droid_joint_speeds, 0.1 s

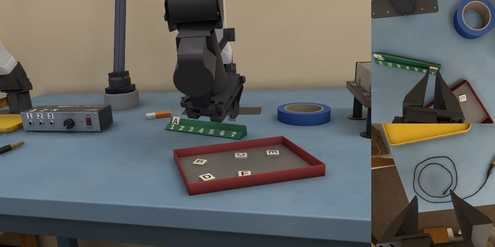R joints 1 29 69 86 90 -1, 399 -294 118, -7 0 -100, -5 100 0, 75. L joints -4 22 104 80 98 -21, 269 353 56, -44 11 -89, 32 95 -4, 17. Camera 936 436 226, -93 -25 -27, -24 97 -7

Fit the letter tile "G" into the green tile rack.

[0.00, 0.00, 0.00, 0.00, 0.00, 0.00, 0.00, 0.00, 0.02, 0.05, -0.06, 0.01, 0.04, 0.81]
